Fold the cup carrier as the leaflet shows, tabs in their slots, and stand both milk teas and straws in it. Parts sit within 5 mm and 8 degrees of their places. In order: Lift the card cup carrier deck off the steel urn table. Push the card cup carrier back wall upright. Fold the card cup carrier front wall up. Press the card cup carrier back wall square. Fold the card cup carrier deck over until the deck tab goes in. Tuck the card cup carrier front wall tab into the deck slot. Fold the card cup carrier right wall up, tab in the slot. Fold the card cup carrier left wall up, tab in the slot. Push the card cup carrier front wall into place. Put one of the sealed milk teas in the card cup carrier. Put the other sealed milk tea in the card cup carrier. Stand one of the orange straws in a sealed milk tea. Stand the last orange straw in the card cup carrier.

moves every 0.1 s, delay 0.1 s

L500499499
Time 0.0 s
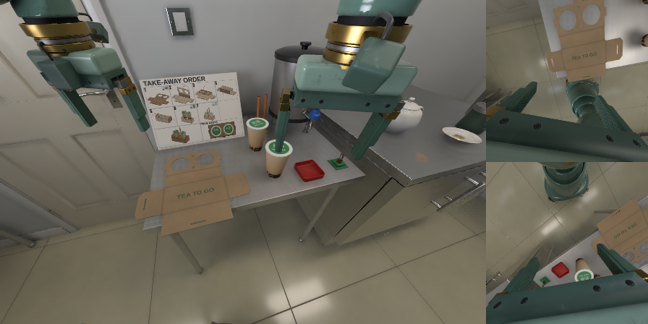C544 R529545300500600501401500515110e596498272 L437546322500600499599500485110e383509278

B502501503
R500499499 B507503512
B512506521
B514508526
L499501501 B513507524
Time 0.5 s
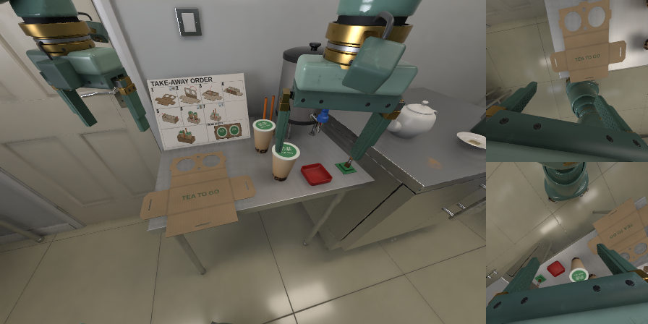C544 R529545300500600500401500515110e596498271 L437546321500600499599500485110e383509277

B509505516
hold
hold
hold
hold
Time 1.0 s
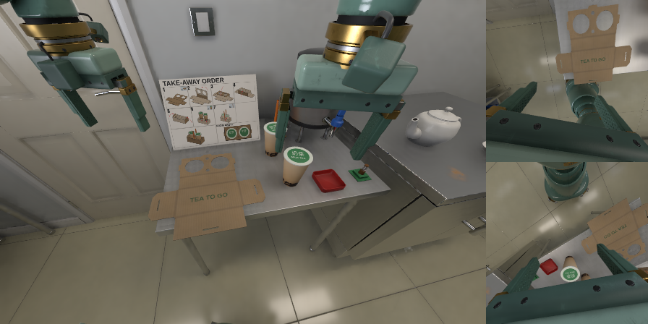C544 R529545300500600501401500515110e596498272 L437546322500600499599500485110e382509278

hold
R491511508496508503460 L505511510500498500460
R481523516492516507460 L510524520500496500460
R472534525489523511460 L514536531500494500464
R468538529488527513471 L516542537501493500500
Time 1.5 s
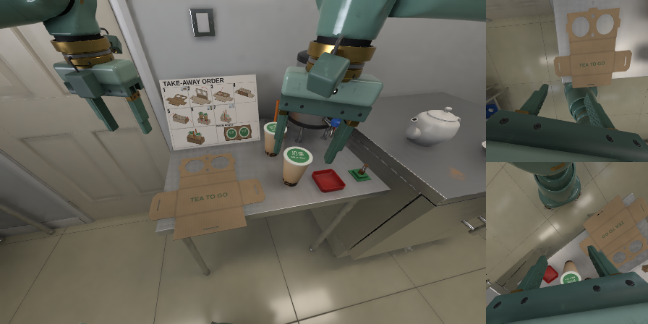C544 R523553306491599492406494534068e593506279 L441554329500600498599500490060e386511284

R465541529487530514500 L518545539501493500500
R465540530486530514500 L518545539501493500500
R464540531486531515500 L518546539501492500500
R464541532486531515500 L518547540502492500500
R464543532487531514500 L519548540502492500500
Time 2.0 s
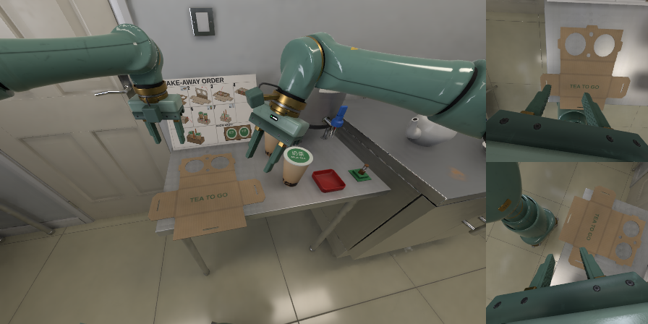C544 R504573322459589480440490579048e586530290 L451578349499600498600501503060e399521299

R465544531488529514500 L519547540502492499500
R469548527490525512500 L518547539501493499500
R473551521492520509500 L517546538501493500500
R478551514495514506500 L515544532502494500500
R483550508497509504500 L511541525502495500500
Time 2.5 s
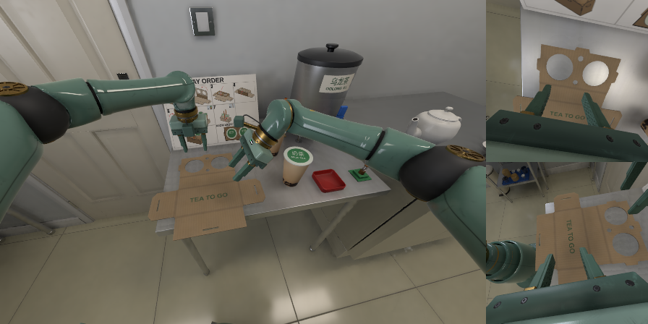C544 R489598334437576485476499597048e577553292 L460602369500600498599500516060e418536311

R488547503 L507537516502497500500
R491541500500502501500 L505531510502498500500
R494531498 L502525505
R497520499 L501518502
R498509499 L500509500
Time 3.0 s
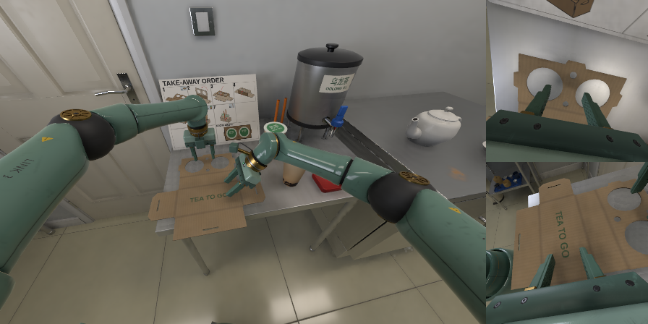C544 R484616335434574487481501598048e571564291 L462618374500600500598500519060e427546313

R499503499
hold
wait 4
R500498499 L499498499
hold
hold
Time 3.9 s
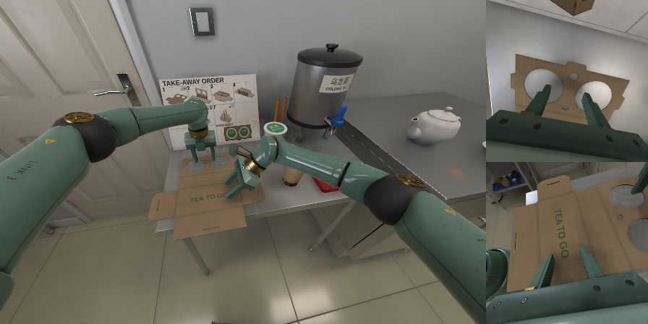C544 R484617335434574487481500598048e571565291 L462618374500600500598500519060e426546313

L500500500
L501501499
L504508496
L507514494
L506514495
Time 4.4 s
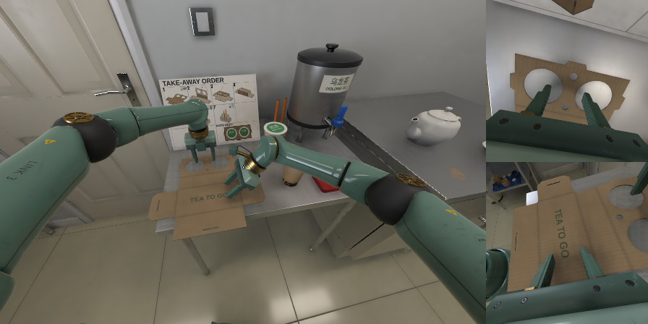C544 R484617335434574487481500598048e571565291 L463621373500600500598500519060e427548313

L503508498500500500462
hold
hold
R500500500
R501500500 L498502499
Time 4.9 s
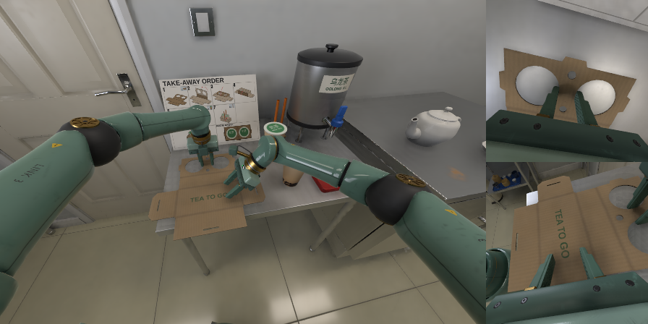C544 R484617335434574487481500598048e571565291 L464623372501600500598499519031e427549313

R506502498 L490501498
R511503496 L483500496e486494498
R508506496 L485500496
R503507498 L494498498501500501500
R501508499500499500500 L498493500507500502500
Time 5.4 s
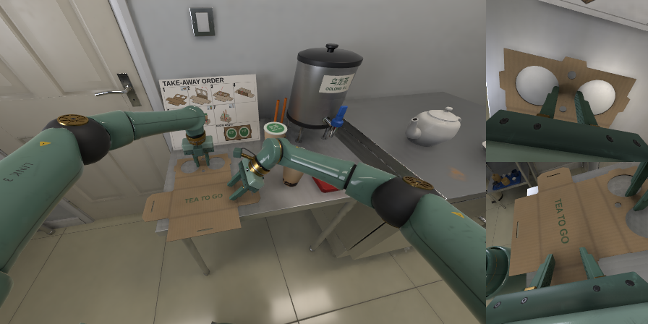C544 R487619334434574487481500598048e574566290 L460623371500600500598500519031e422547312

R500505500 L500485499515500504500
R500504499 L501477496522500505500
L502471494527501505500
L503470490529502505500
L504469487531502506500
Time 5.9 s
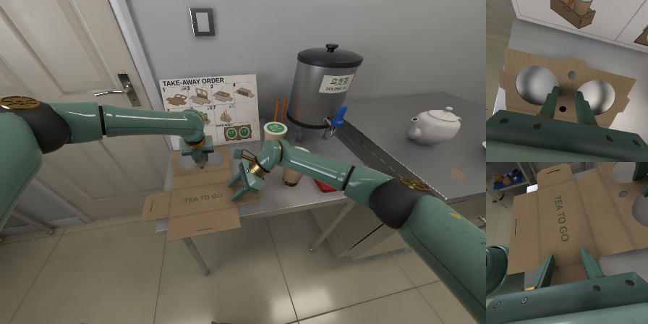C544 R487620334434574486480500598048e573566290 L459612369491591541598501520031e409535308

L505471483531501506500
L506474480531501506500
L506478477530501506500e497516500
L506482477528501505500e496534500
L506486479523501504500e497539499
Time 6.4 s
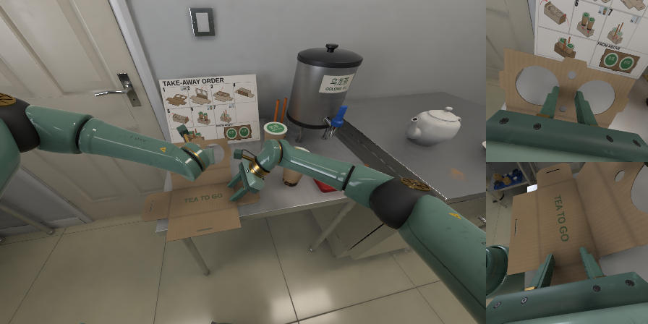C544 R487620334434574486480500598048e574566290 L461599359483553583598500520031e405539306

L505490483518501504510e500534499
L502494489513500503510e502525499
L501498494508499502521e500520498
L501498495e498516497
L500498495500501502540
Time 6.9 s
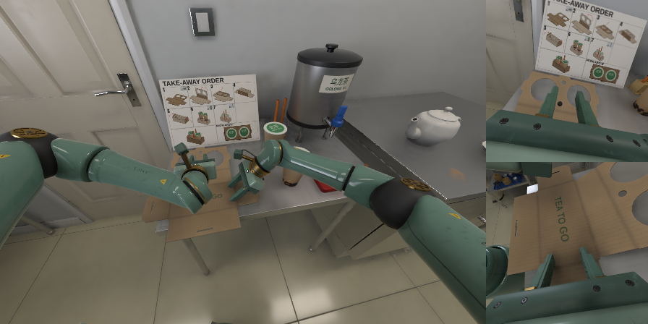C544 R487620334434574486480500598048e573567290 L463596353482534592598500519061e405552305

L500495506491511509540
L499493518483521518537
L498496523477528523500
L498502520475530524500
L498503518475531524500
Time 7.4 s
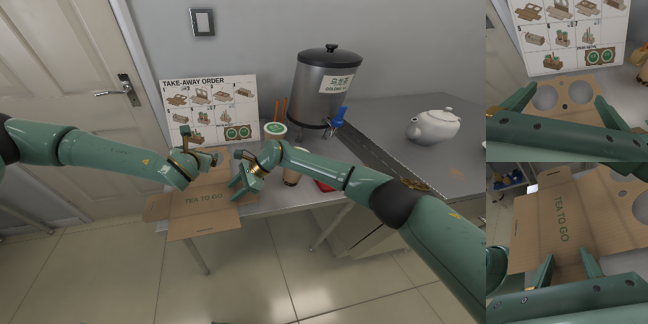C544 R487620334434574486480500598048e574567290 L463595361500557582593529479110e397535301

L498503516475530524500
L497502516475530524500
L496502516475530524500e517483507
L494501516476530524500e523493512
L493505514475529523500e530500516
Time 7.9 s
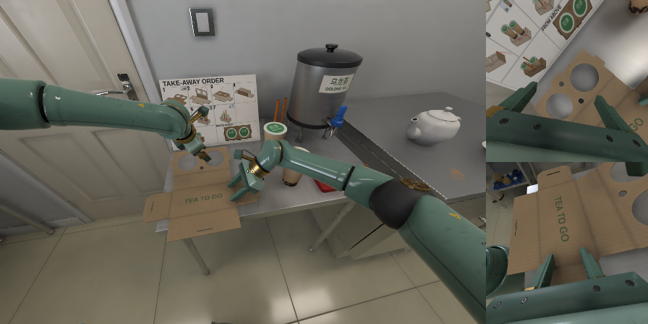C544 R487620334434574486480500598048e574566290 L461596369504588547549539422110e403524303

L495515510476525518500e534510519
L497527506477519512500
L498531502483510505500
L499526500490503501500
L499515499495500499500
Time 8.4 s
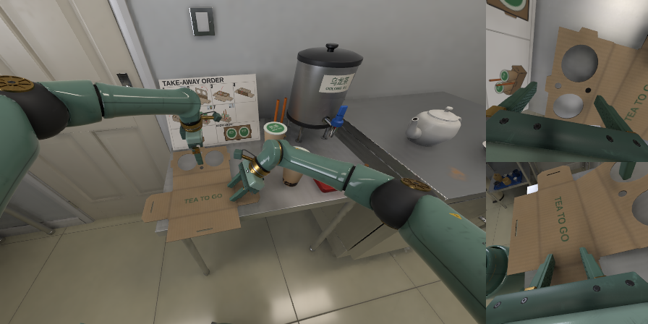C544 R487620334434574486480500598048e574566290 L459608372497599515519515403110e417532310

hold
L500500500
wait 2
L500500500
hold
L500501500
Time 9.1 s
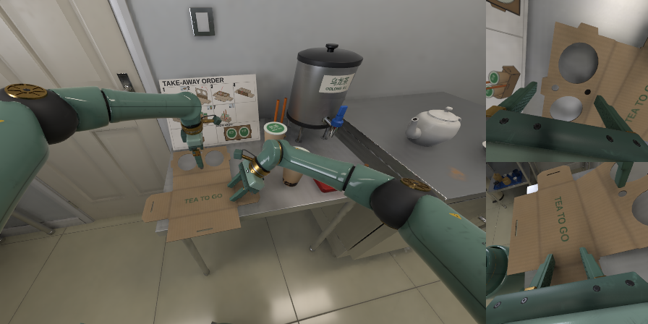C544 R487620334434574486480500598048e574566290 L459609372498599513519513403110e417533310

hold
hold
hold
L498500502493499499500
L497502503487499498500
L499513500489499498500
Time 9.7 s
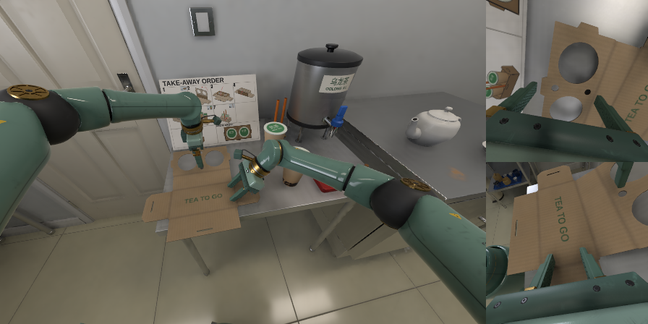C544 R487620334434574486480500598048e574566290 L459609373499600507520507402110e421536312

L501519496
L503502489504500501500
L505478482510500503500e476470491
L510461471509500505500e480457489
L514458462504500506500
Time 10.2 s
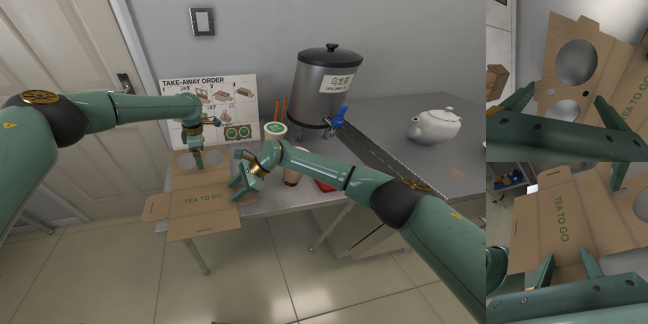C544 R488620334434574486480500598048e574566290 L460608368497599509521510403110e416529309

L518461456500500506500
L519465453499500506500
L518472449498500505500
L517479445498500505500
L516489442500500504500e506473490
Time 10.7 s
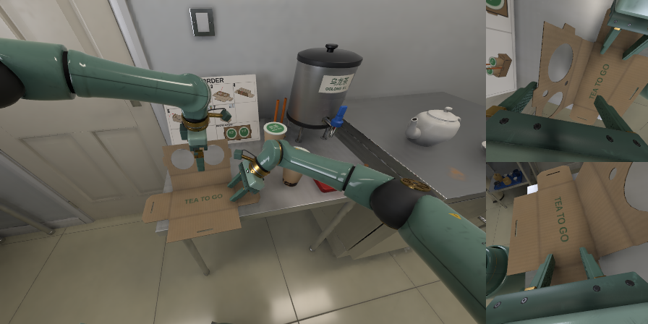C544 R487620334434574486480500598048e573567290 L467589345486598513521516403110e415511304

L515498441502500502500e507477491
L513510443503500501500e510484495
L512521447504500501500e517489500
L510534455507500502500e529499508
L508544464511500502500
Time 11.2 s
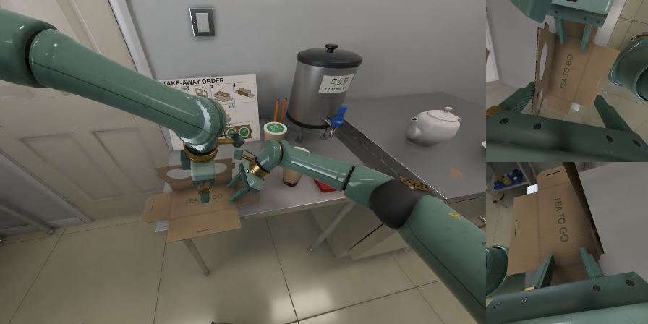C544 R487620334434574486480500598048e574566290 L474593317481596520520524405110e423503303

L506549476515501503500
L503547487517501503500
L501537496520500504500
L500524503522500504500
L499514508520500504500
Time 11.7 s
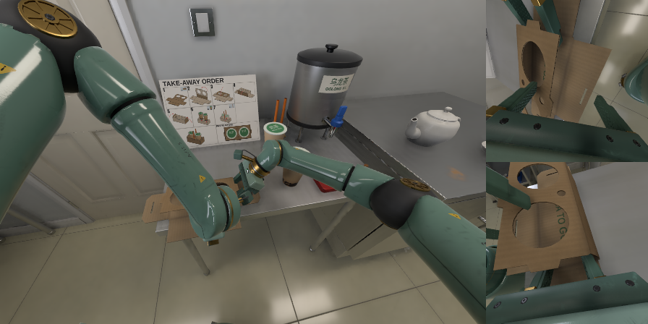C544 R487620334434574486480500598048e574567290 L475615309475583549517554417110e455514308

L498507511515500502500e525518500
L498500510502499500500e479514510
L497496508488500498500e440510515
L496492508479500496500e424503510
L496490509476500495500
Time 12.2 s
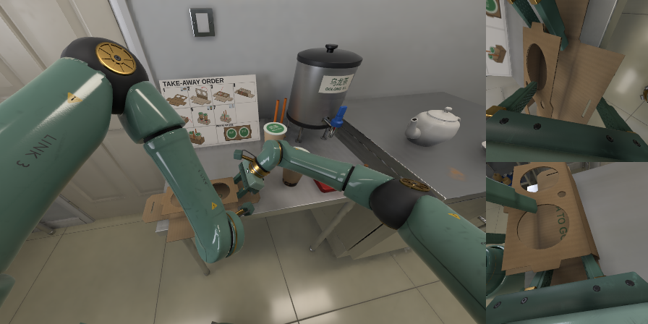C544 R487620334434574487480500598048e574567290 L474616312474581553516558420110e444519311

L496488512475500495500
L496489514476500494500
R500504499 L497490515479499494500
L497491515483499495460
L498495511491499497460
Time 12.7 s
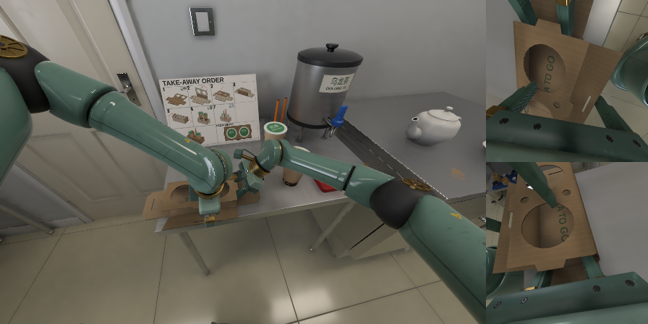C544 R487620334434574487480500598048e574566290 L473610317482597514520518404110e420519308

L499499507497499499464
hold
hold
hold
L499501501499499499482
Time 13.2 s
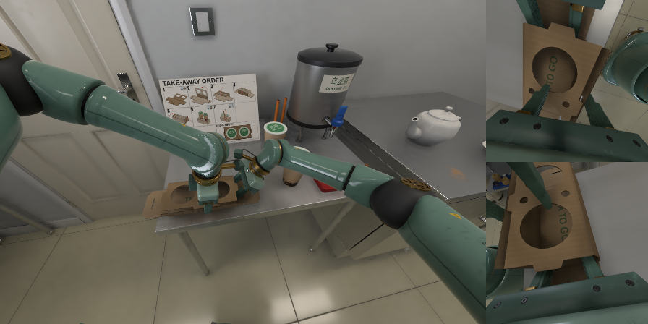C544 R487620335434574487480500598048e574566290 L473609319483598510520513403066e419519308

L500499497493499498500
L500498493486499497500
L500499494488499497500
hold
L500501499496499498500
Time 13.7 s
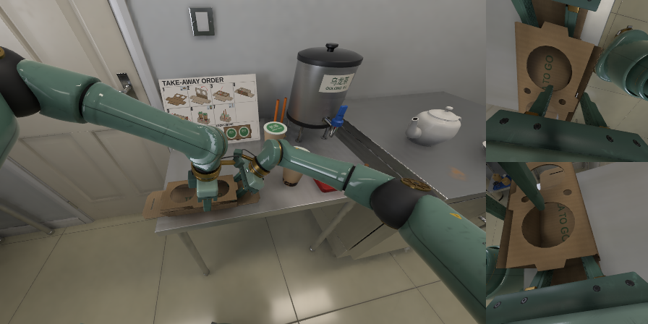C544 R487620334434574487480500598048e574566290 L473608317485599500519503402051e418520308

L499501500
hold
L499503499500499500493
L497511493506501501500
L495519487511503502500
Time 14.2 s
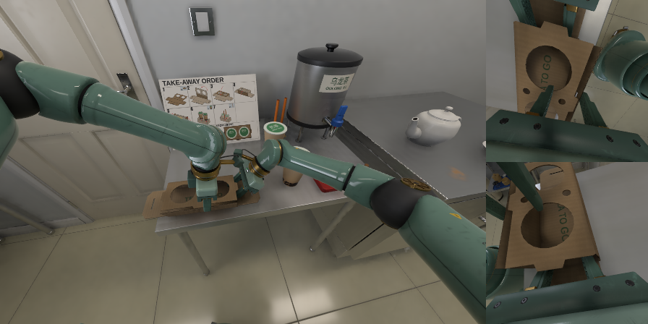C544 R487620334434574487480500598048e573566290 L474608316486599501519504402049e418519308

L494516495505503501500
L493508504494501499500
L492503512488500499500
L492503514488499499506
L494502516493499500510
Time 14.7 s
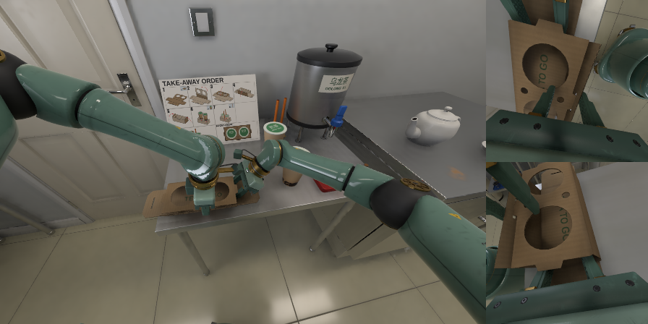C544 R487620334434574487480500598048e573567291 L472609316487599502516504401044e416521308

L494504516
L494507511499499501491
L495507504499499501503
L497504497497499500500
L497501495
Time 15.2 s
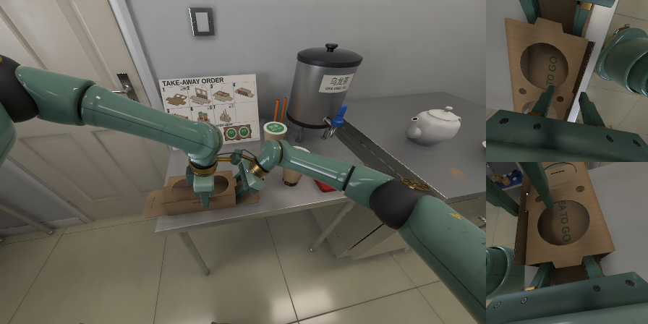C544 R487620334434574487480500598048e573567290 L472608321487599499516502401057e415521308

L497500496
hold
hold
hold
L498499500
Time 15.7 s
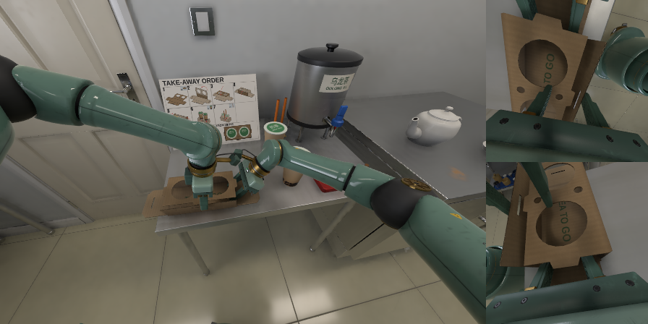C544 R487620334434574487480500598048e574566290 L471608319487599497516499401057e415521307

L496498500500501500493
L496499502499501500500
L498500504498501500492
L499500505497500500500
L499500505497500500495
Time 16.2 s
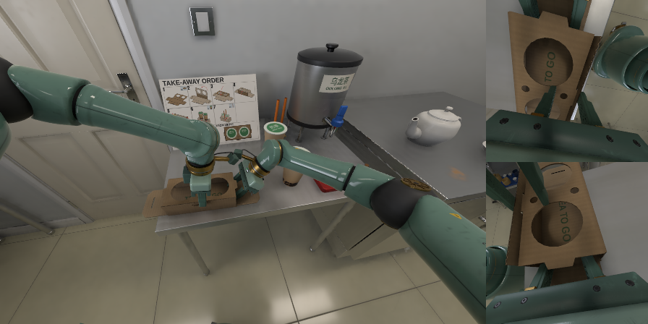C544 R487620334434574487480500598048e574566290 L470608320487599495515497401042e414522307

L499500505497500500500
L499500506
L499501505499500500500
L500501503499500500495
hold
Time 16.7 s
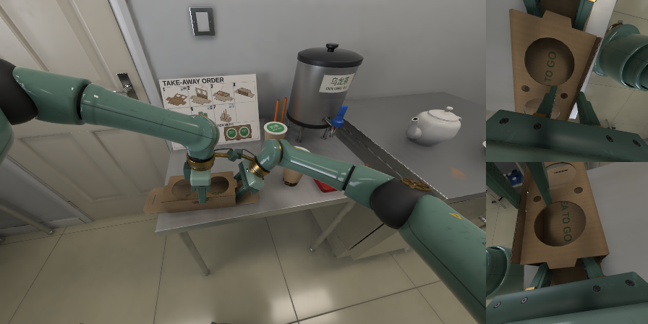C544 R487620334434574487480500598048e574566290 L470607322487599491515493401037e414522307

hold
hold
L500501500502499500513
L501501496503499500500
L502501495503500500500
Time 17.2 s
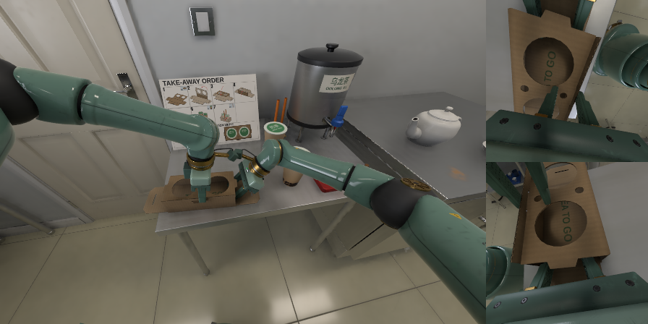C544 R487620334434574487480500598048e574566290 L470607322487599493515495401048e414522307

hold
L501500498
L500500499
hold
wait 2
L495500495503502493476
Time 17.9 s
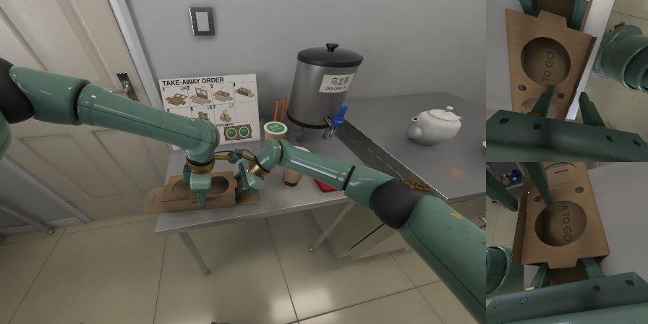C544 R487620334434574487480500598048e574566290 L470608320487599494515496401048e414521307

L491499491505504487460
L493498493504503489460
L498499497502501495485
hold
hold
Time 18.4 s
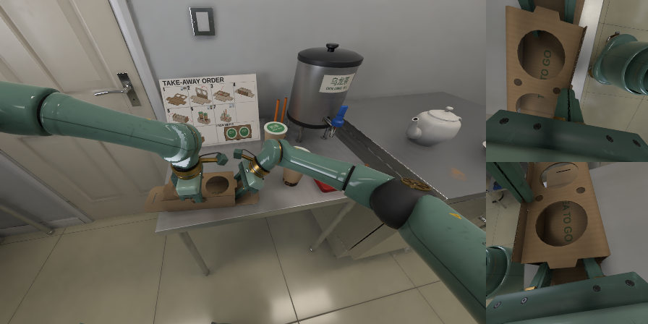C544 R487620334434574486480500598048e573566290 L468607318500600501511501401001e402524302

L500500496
L500500493499500500515
L500500493
hold
hold
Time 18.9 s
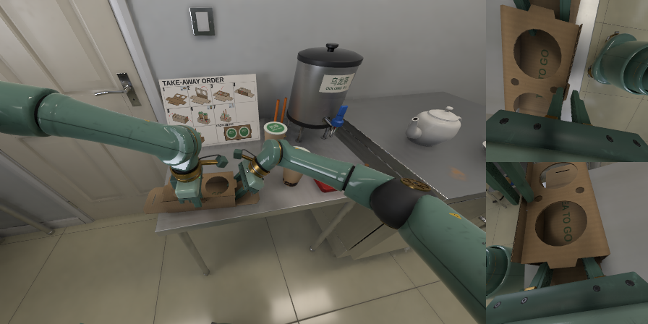C544 R487620334434574486480500598048e574566290 L468607316500600500511500401016e402524302

L501500501499500501519
L506501505497500508500
L510502510496500513500
L509501508497500511500
hold
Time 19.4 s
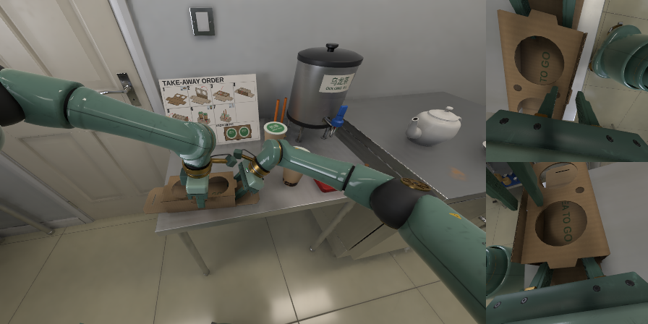C544 R487620334434574486480500598048e573566290 L470608318487599496511497401035e413521307

hold
hold
L495499498502500492489
L490498496504500486465
L490499497504500489500
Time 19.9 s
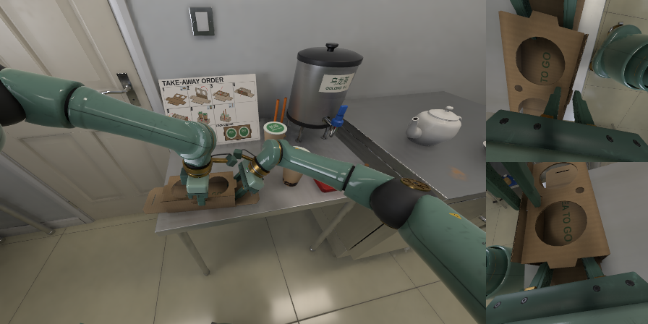C544 R487619334434574486480500598048e573566290 L469607318496600498511499401002e406523304

hold
hold
L499499499
L499500495
L500500492499499499515
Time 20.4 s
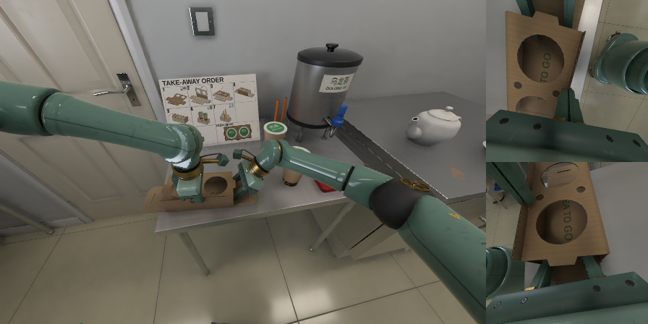C544 R487620334434573486480500598048e573567290 L468607317499600501510501401001e403524302

hold
L500499497
hold
L501500501499500502518
L505501506497500508500
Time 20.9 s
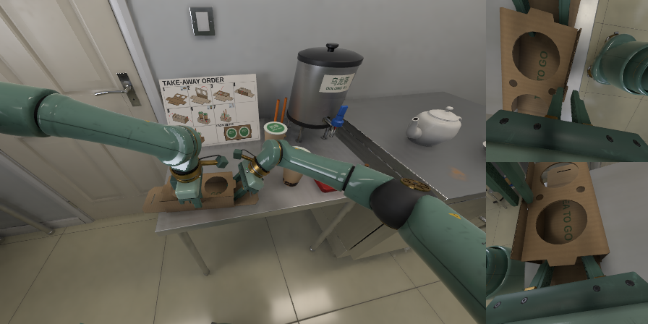C544 R487620334434574486480500598048e574566290 L468607316499600500511500401034e403524303

L510502511496500513500
L509501509497500510500
hold
L499500501500500501500
hold
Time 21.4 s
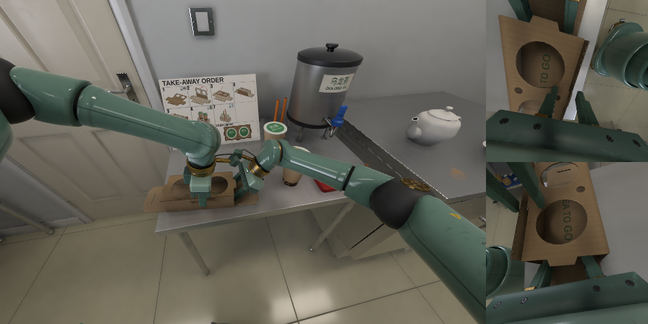C544 R487620334434574486480500598048e574566290 L471608319487599496511497401034e414522307

hold
L492499498502502492490
L485499497504503486466
L486499497504502489500
L494500499502500496500
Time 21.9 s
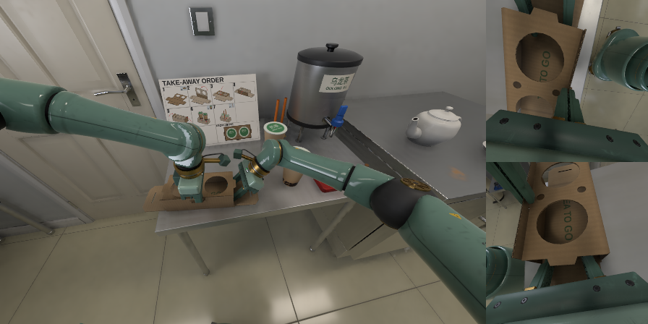C544 R487620334434574486480500598048e574567290 L467607318499600501508501400002e402525302

hold
L500500499
L500500496
L500500493498500500515
L500500492
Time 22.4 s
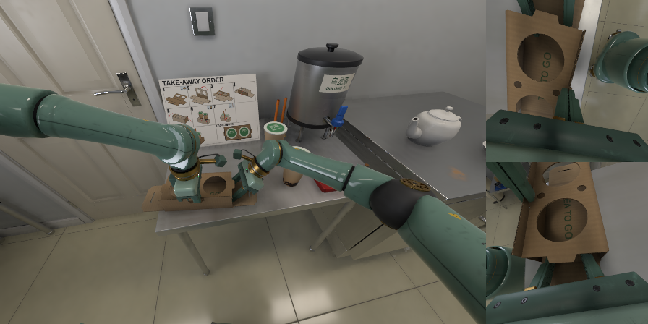C544 R487620334434574486480500598048e573566290 L467608317500600501508501400015e401525302

hold
hold
L501500501499499501519
L506501505498500507500
L510501510496500513500
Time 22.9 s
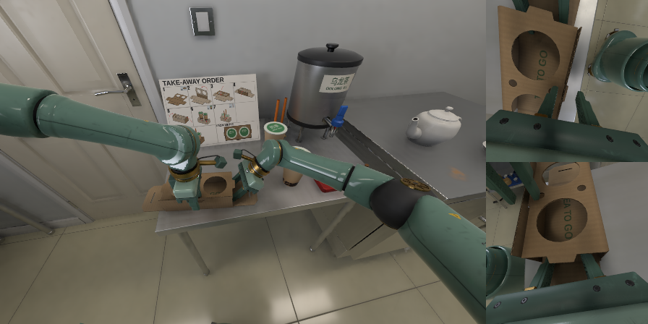C544 R487620334434574486480500598048e574566290 L467608317496600499508499400035e405524304

L509501508497500511500
hold
hold
hold
L491500500502501492489
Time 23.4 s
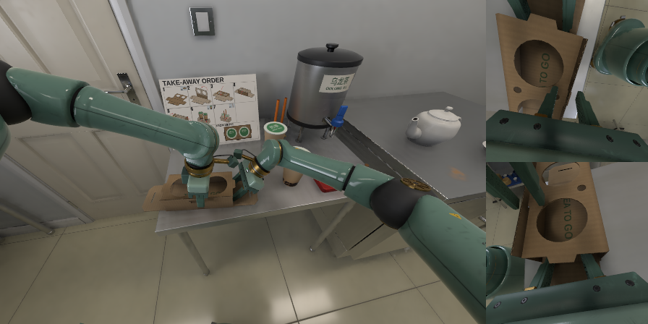C544 R487620334434574486480500598048e574566290 L469608319486599496508497400035e413522307

L484499499504502486500
L486499498503501489476
hold
L501499500500500499500
hold
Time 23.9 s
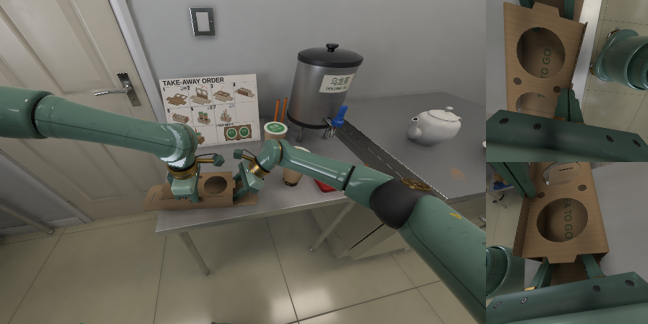C544 R487620334434574486480500598048e573566290 L465608318500600500507500400001e400525301

L500499498
L501499494e500496499
L501499492499500500515
hold
hold
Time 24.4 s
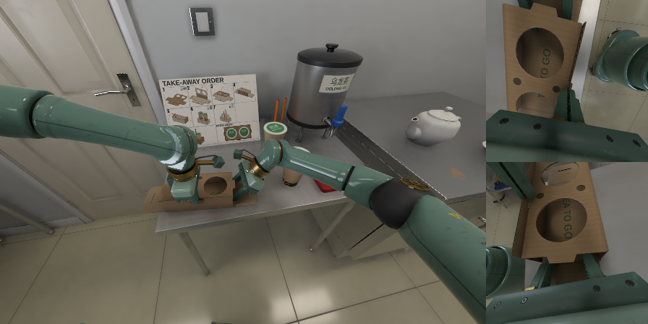C544 R487620334434574486480500598048e573567290 L465608316499600501507501400016e400524301

L500500500499501499500
L503501503498501503519
L508501508496500511500
L511501509497500513500
L507500505498500508500
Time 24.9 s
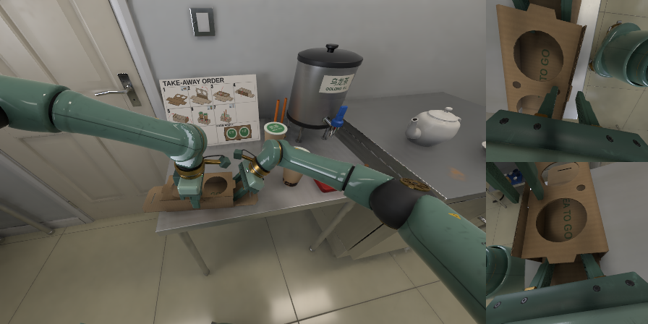C544 R487620334434574486480500598048e573566290 L468608319488599497507497400035e410522306

L501500502
hold
hold
L496500498503499492489
L492499496504499486465
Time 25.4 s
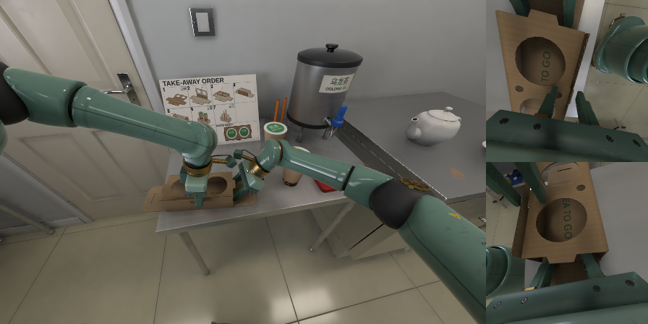C544 R487620334434574486480500598048e573566290 L467608319490599497507498400035e409522305

L492498496503499489500
hold
L500499499500500499500
L500499499
L500499496
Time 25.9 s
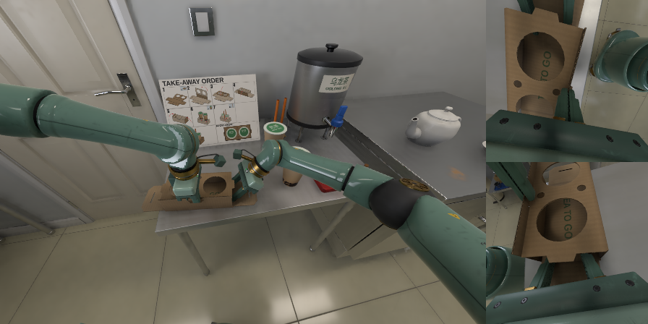C544 R487620334434574486480500598048e573567290 L466608318499600501507501400001e401525302

L500499492499500499515
L500499492
hold
hold
L501501501499500501519
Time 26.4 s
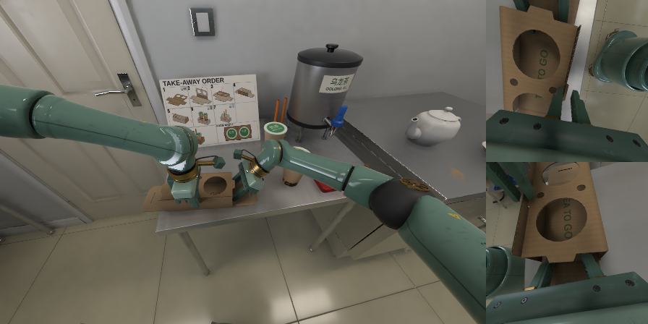C544 R487620334434574486480500598048e573567290 L466608316500600500507500400016e400525301

L506501506497500508500
L510502511496500514500
L509501509497500511500
hold
hold
